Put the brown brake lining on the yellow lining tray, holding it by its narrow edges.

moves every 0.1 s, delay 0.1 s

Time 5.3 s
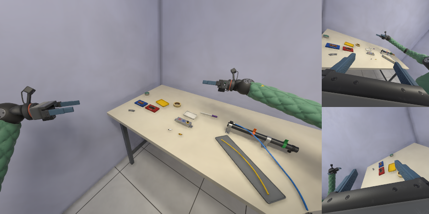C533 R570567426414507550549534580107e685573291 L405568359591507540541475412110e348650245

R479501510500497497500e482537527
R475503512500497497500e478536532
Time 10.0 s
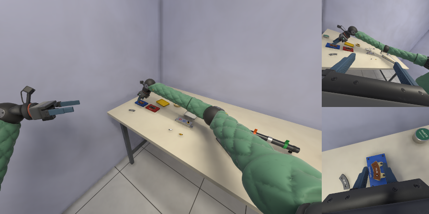C533 R455628474453581536561500580041e576596372 L406569358591507540541475412110e349650244

R501503499
R501501499
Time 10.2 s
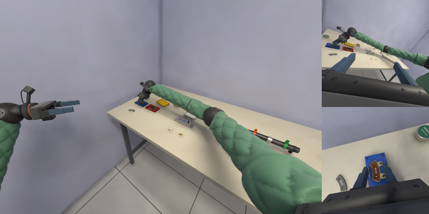C533 R455631474453581536561500580041e576597371 L406568358591507540541475412110e349650244

hold
R501499499499500500472
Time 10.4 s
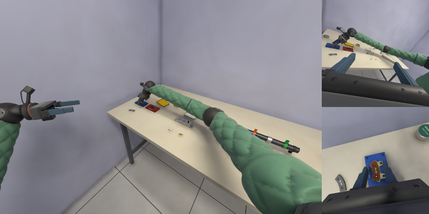C533 R455631474453581536561500580041e576597371 L406568358591507540541475412110e349650244

hold
hold
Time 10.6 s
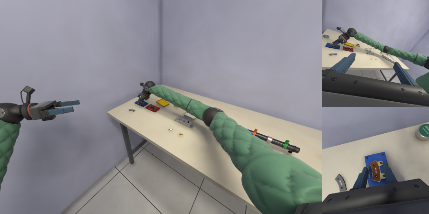C533 R455631474453581535561500580039e576597371 L406568358591507540541475412110e349650244

hold
hold
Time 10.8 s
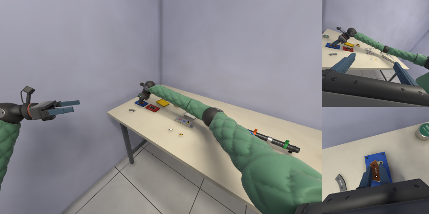C533 R455631474453581535561500580021e576597371 L406568358591507540541475412110e349650244

hold
R501496499501500500490
R501493499
R501491499
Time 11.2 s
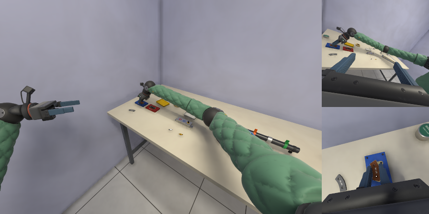C533 R455631474453581536561500580021e576597371 L406568358591507540541475412110e349650244

R503489499
R509482500
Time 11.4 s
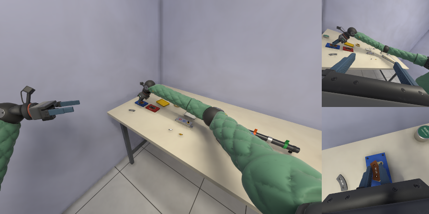C533 R455629474453581536561500580020e576596372 L406568358591507540541475412110e349650244

R518476500500502501500
R533477501499505501500
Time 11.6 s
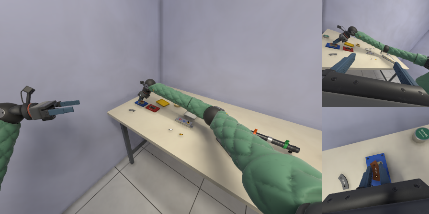C533 R456626474454581536561499580020e577595372 L406568358591507540541475412110e349650244

R545481501500508500500
R553487503500509500500
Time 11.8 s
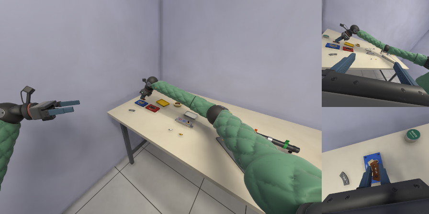C533 R462621475454581537563500577020e583593372 L407568358591507540541475412110e349650244

R554494502500509500500
R553500502500509500500
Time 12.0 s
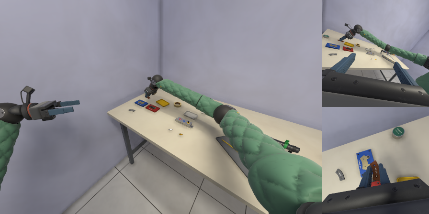C533 R474618476457581541569500573020e592592370 L406568358591507540541475412110e349650244

R553505503500509500500
R549510503500508500500 L501499499
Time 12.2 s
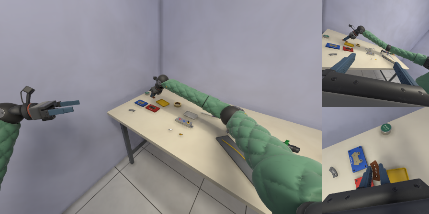C533 R485619476460581544574500568020e600592367 L406568358591507540541475412110e349650244

R542513502500507500500
R531514500500505500500
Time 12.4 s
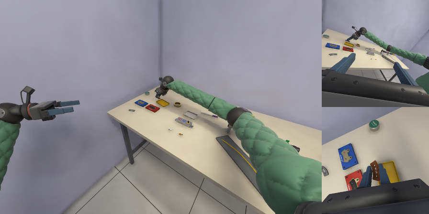C533 R496621477463581546578500563020e607593365 L406568358591507540541475412110e349650244

R520513500500503500500
R509507500
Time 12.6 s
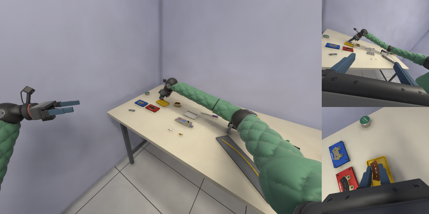C533 R503624477465581548580500560020e612595362 L406568358591507540541475412110e348650244

hold
hold
